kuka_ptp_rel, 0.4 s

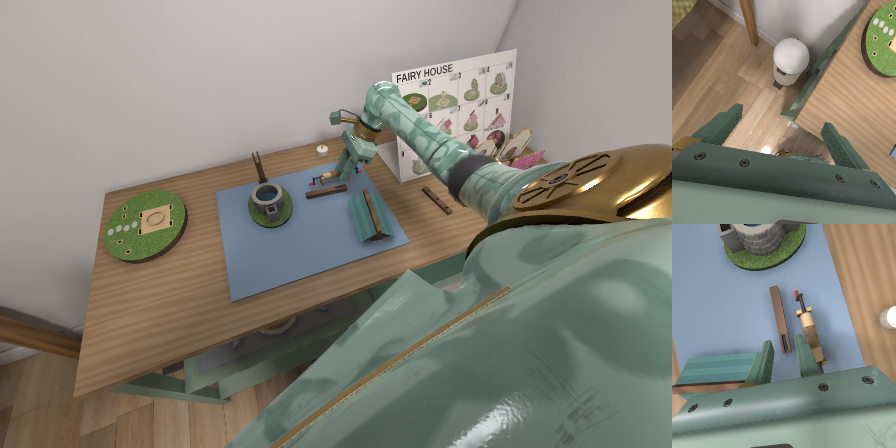R joints 34 45 -9 66 103 -106 140, 508 -444 78, 19 41 -89, 90 -44 -1, 30. L joints 31 62 -30 121 79 -98 71, 469 337 170, 45 -1 -89, -1 -100 0, 110. Torso joints 365. Base. Camera 110 -50 592, 43 -40 -81, -68 -73 0

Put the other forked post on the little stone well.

R: PTP_REL {A1 -1.61, A2 -3.36, A3 -0.56, A4 -1.45, A5 -5.47, A6 5.77, A7 -3.21}
